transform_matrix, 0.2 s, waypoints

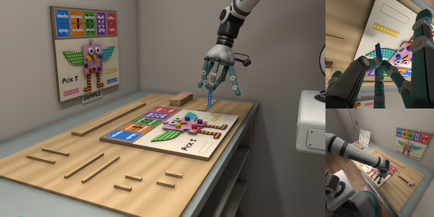R 456 -168 125, 16 30 -94, 45 82 35, 0, tips 0 -5 146, 95 -31 143, 5 7 147, -7 7 146, -89 -29 145. Base. Camera 174 867 336, 40 -88 -27, -91 -42 0
matrix: -0.876 0.454 0.164 0.456 0.482 0.821 0.305 -0.168 0.004 0.346 -0.938 0.125; gripper: 0.000; thumb: 0.000 -0.005 0.146; index: 0.095 -0.031 0.143; middle: 0.005 0.007 0.147; ring: -0.007 0.007 0.146; little: -0.089 -0.029 0.145
base: 0.000 0.000 0.000

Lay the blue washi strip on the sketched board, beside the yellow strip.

matrix: -0.979 0.194 0.070 0.412 0.205 0.898 0.390 -0.134 0.013 0.396 -0.918 0.125; thumb: 0.000 0.001 0.142; index: 0.099 -0.032 0.140; middle: -0.002 -0.001 0.140; ring: -0.002 0.002 0.142
